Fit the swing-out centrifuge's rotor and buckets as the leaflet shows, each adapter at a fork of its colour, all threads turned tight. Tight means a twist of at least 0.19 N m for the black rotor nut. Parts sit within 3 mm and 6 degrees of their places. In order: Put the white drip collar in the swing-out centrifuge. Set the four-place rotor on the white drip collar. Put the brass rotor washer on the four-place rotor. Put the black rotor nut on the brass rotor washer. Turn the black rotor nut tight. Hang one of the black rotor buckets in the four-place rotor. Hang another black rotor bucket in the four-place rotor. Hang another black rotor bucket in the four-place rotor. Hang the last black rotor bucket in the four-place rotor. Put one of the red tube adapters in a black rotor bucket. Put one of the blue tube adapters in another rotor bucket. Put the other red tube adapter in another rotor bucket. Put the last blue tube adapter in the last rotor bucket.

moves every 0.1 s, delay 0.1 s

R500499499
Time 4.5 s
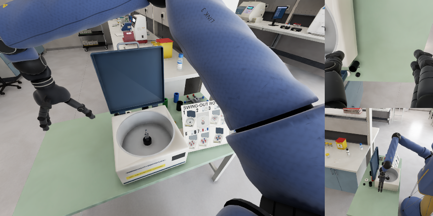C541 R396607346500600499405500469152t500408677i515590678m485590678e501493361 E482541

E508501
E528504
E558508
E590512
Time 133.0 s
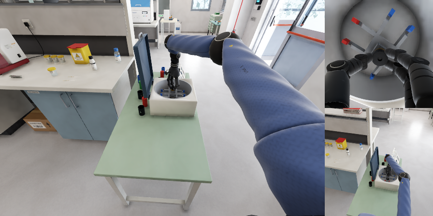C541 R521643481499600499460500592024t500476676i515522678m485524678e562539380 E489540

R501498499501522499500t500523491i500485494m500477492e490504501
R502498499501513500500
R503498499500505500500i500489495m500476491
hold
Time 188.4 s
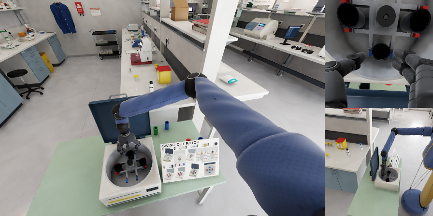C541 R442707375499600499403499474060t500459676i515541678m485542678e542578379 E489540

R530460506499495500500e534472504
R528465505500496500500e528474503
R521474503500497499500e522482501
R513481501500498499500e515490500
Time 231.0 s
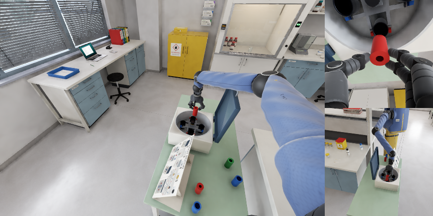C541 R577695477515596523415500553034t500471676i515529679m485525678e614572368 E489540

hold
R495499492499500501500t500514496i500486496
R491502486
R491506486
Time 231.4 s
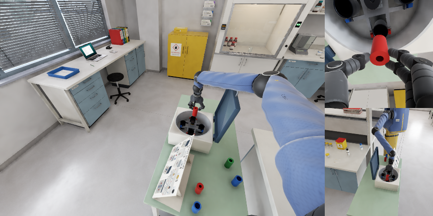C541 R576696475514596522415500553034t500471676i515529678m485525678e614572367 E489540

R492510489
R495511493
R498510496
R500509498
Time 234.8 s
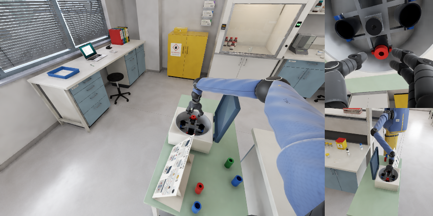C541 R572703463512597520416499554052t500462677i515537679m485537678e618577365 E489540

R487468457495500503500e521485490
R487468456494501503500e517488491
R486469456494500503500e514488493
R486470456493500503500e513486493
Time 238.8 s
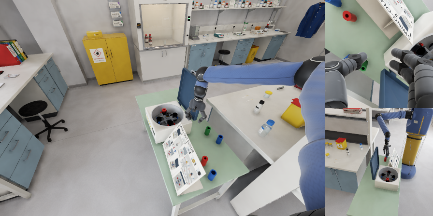C541 R559674420500600500416500554052t500462677i515537679m485537678e636553356 E489540

B527539456
B531546449
B534550444
B536552442
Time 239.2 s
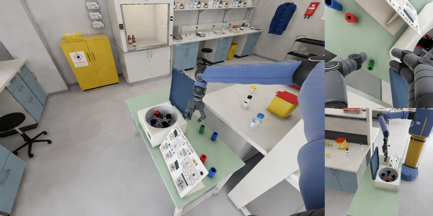C541 R558674420501600500416501554052t500462677i515537679m485537678e637553357 E489540

B536551442
B533549445
B529544451
B525538458
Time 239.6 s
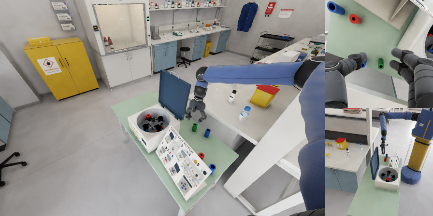C541 R560674420501600500416500554052t500462677i515537679m485537678e639553356 E489540

B520529468
B513519479
B505509490
hold
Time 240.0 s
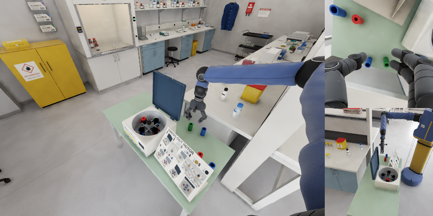C541 R560674419501600500416500554052t500462677i515537679m485537678e640553354 E489540

hold
hold
hold
hold
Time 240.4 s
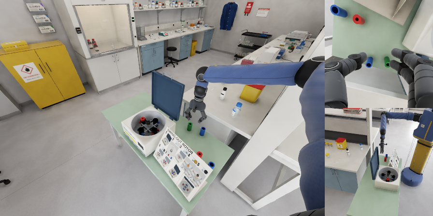C541 R559674420500600500416500554052t500462677i515537679m485537678e638553355 E489540

hold
hold
hold
R506505502
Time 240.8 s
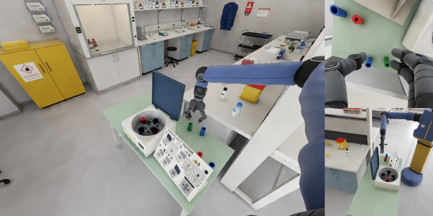C541 R559674419501600500416500554052t500462677i515537679m485537678e638553355 E489540

R512513508
R519522513
R525529517
R529533520
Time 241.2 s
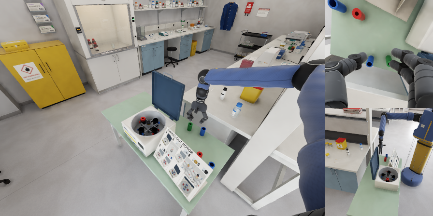C541 R566682424501600500416501554053t500462677i515537679m485537678e638556355 E489540

R530535521e497517501
R530536522e494516503
R531537522501499500500
R530537522
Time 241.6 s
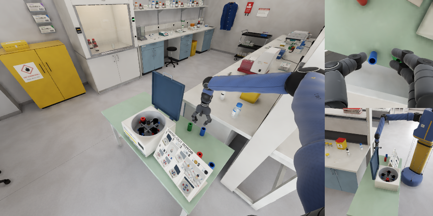C541 R579698434500600499415501553053t500462677i515537679m485537678e637563355 E489540

R530537521
R527536519
R523532517
R516525511e486518506
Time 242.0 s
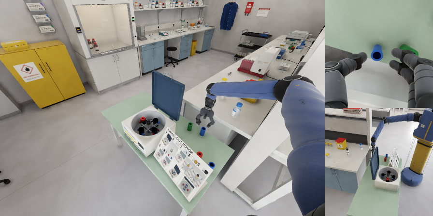C541 R591715444500600499415501553053t500462677i515537679m485537678e632572358 E489540

R509518506e488513505
R504508503
hold
hold
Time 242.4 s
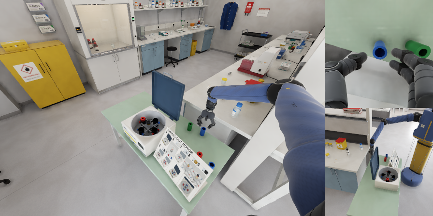C541 R595722447500600500415500553053t500462677i515537679m485537678e628577359 E489540

hold
R499506500
R500514502
R499519502
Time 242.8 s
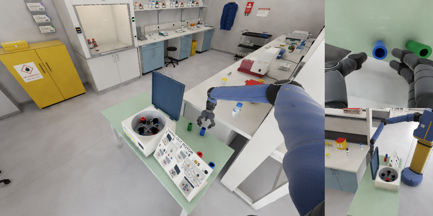C541 R595724448500600500415500553053t500462677i515537679m485537678e628578360 E489540

R499518502
R499516499
R500512499
R499507498
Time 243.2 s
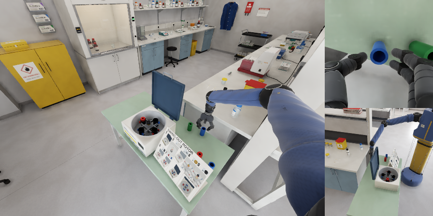C541 R595733448500600500415500553053t500462677i515537679m485537678e623584361 E489540

hold
hold
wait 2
Rt500504500i500495500m500496500
Rt500505500i500494500m500495500
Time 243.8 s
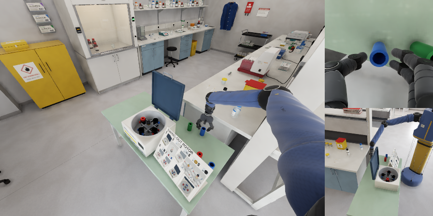C541 R595734448500600500415500553053t500462677i515537679m485537678e623586361 E489540

Rt500505500m500495500
Rt500505500i500494500m500495500
Rt500505500i500494500m500495500
Rt500505500i500494500m500495500
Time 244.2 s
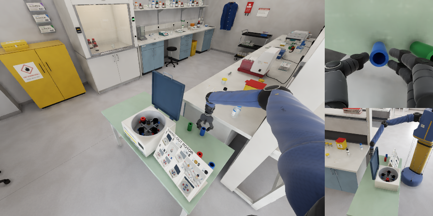C541 R595734448500600500415500553041t500467677i515531678m485531678e623586361 E489540

Rt500501500i500494500m500495500
Rt500504499i500497499m500498500
Rt500510497i500493497m500495498
Rt500516495i500490496m500491497
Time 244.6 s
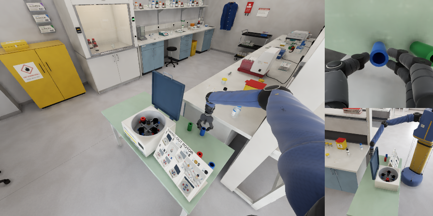C541 R595734448500600500415500553037t500469677i515527679m485528678e623586361 E489540

Rt500516495i500489497m500490497
R499494499t500516495i500488497m500489497
R499489499
R500485499
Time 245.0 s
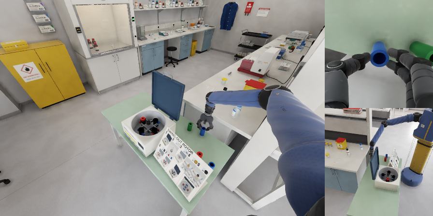C541 R595733448500600500415500553034t500471676i515527678m485528678e623585361 E489540

R500483498
R499483498e499493502
R499484498e498493503
R499489499
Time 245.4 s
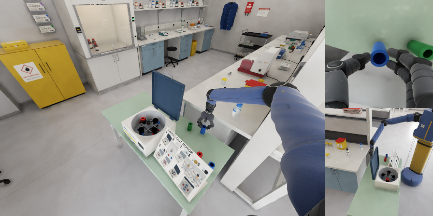C541 R595727448500600500415500553034t500471676i515527678m485528678e625581360 E489540

hold
hold
hold
R498489498
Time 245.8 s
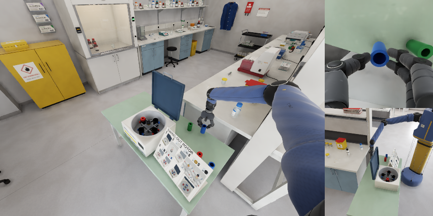C541 R595725448500600500415500553034t500471676i515527678m485528678e626579360 E489540

R496481496
R488477491501499501500
R479477484501499501500
R470474480502499500500
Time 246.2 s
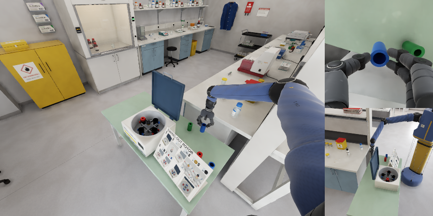C541 R592718446499600501415499552034t500471676i515527678m485528678e629576359 E489540

R461472478502499501500e508487496
R458474477501499501500e503488499
R456474478501499501500e498490503
R455475480501499500500
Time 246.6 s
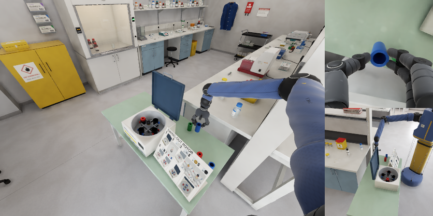C541 R576707437499600505414497551034t500471676i515527678m485528678e635569356 E489540

R454474483502499500500
R452475486
R452476489500499501500e481494513
R451477495500499500500e473492517
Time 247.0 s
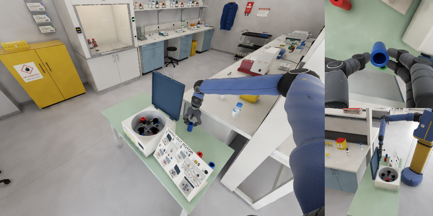C541 R556697430499600507413495550034t500471676i515527678m485528678e632566358 E489540

R450477500e468492519
R449478504
R450481508499500499500
R450482515499500499500
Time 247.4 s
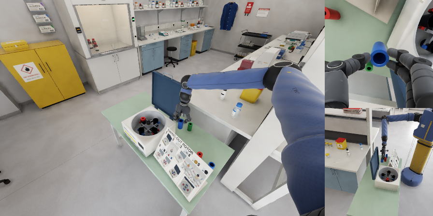C541 R534688431499600507413496549034t500471676i515527678m485528678e620562366 E489540

R451486519499500499500e448497522
R453490523499501499500
R454493527499501499500
R458499531499500500500
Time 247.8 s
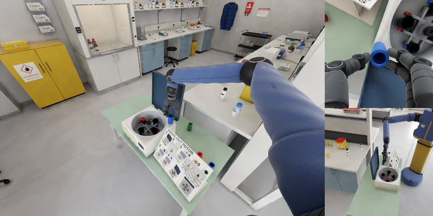C541 R514684440500600505413498550034t500471676i515527678m485528678e599560374 E489540

R461503534499500500500
R464508536499501500500e434513510
R466512537e429514508
R471514536500500500500
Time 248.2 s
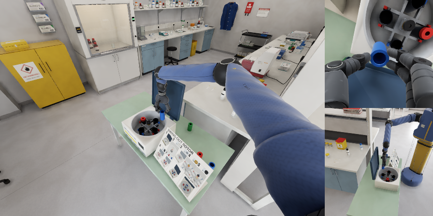C541 R497687455500600501414500551034t500471676i515527678m485528678e572564380 E489540

R476514532
R484513523501500501500
R490511514
R497505507
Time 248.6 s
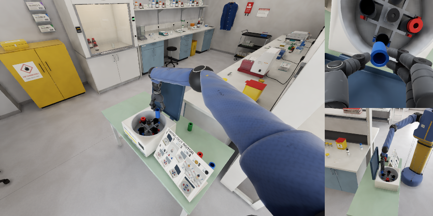C541 R488693468499600499414500551034t500471676i515527678m485528678e546571379 E489540

hold
hold
hold
R494500491
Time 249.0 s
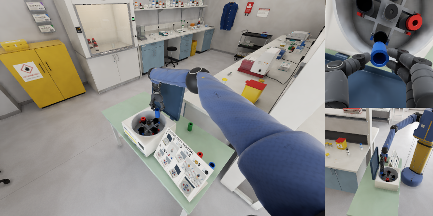C541 R487694469499600501414499551034t500471676i515527678m485528678e542573379 E489540

R489503485
R490507485
R493510488
R496511493
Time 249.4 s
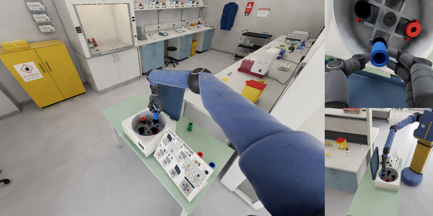C541 R484697465499600501414499551034t500471676i515527678m485528678e544574379 E489540

R498510497
R499510498
R500512498
R500518497
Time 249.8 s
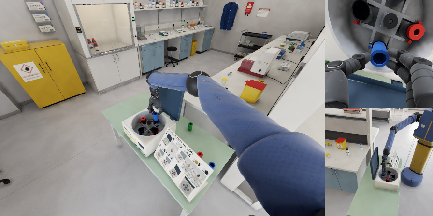C541 R483703464499600501414499551034t500471676i515527678m485528678e543577378 E489540

R500523498
R499525498
R500523498
R500517498
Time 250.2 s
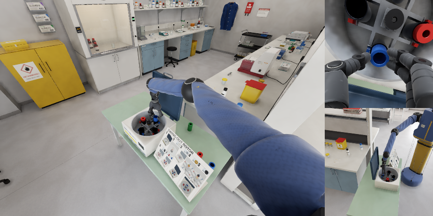C541 R483714464499600500414499551034t500471676i515527678m485528678e538585376 E489540

R500511498
R499505498
hold
R500498497
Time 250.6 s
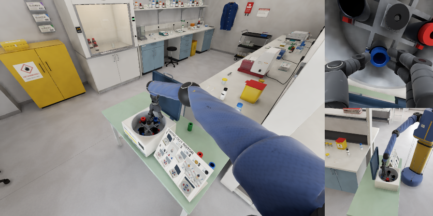C541 R483718464499600500414499551034t500471676i515527678m485528678e534589375 E489540

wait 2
Rt500511497i500491498m500491498
Rt500504499i500497499m500497499
Rt500499500i500501500m500501500
Rt500498500i500502500m500502500
Rt500497500i500503500m500503500
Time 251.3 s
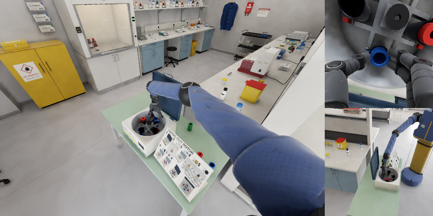C541 R483718464499600501414499551038t500469677i515529679m485530678e534589375 E489540

Rt500496500i500504500m500504500
Rt500495500i500506500m500505500
hold
Rt500498500m500502500
hold
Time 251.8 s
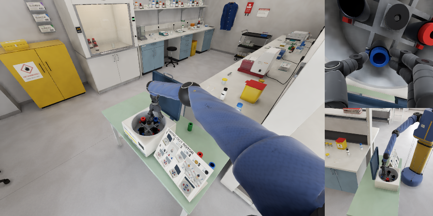C541 R483718464499600501414499551048t500464677i515534679m485534678e534589375 E489540

hold
hold
R500489497
R501480496t500498500i500502500m500502500
R506477493e515484506
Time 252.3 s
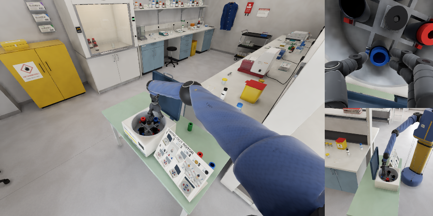C541 R483716464499600501414499551049t500463677i515535679m485535678e536588375 E489540

R513480487
R521480479
R528481471499500500500
R534483466
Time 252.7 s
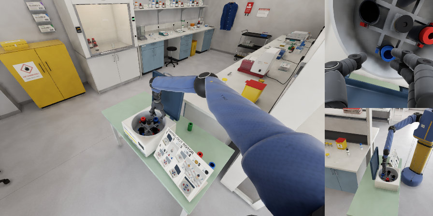C541 R490707458500600502414499551053t500462677i515537679m485537678e553579379 E489540

R538485463
R539488462e555490495
R539492462498500499500
R539499462
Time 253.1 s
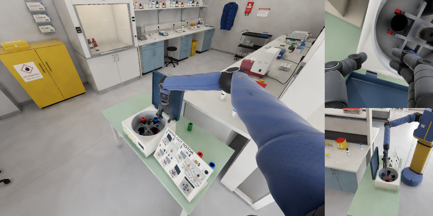C541 R506701442500600502414499551053t500462677i515537679m485537678e581573378 E489540

R540505462
R540509462
R539512462499501500500e543505484
R539513463499501500500e541504483
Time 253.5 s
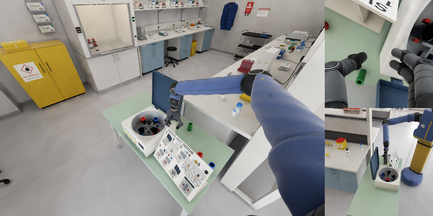C541 R524704427500600501414500551053t500462677i515537679m485537678e603572372 E489540

R538512463e541505481
R538512463e541505479
R539512463e539506478
R539513462499501500500e539506476
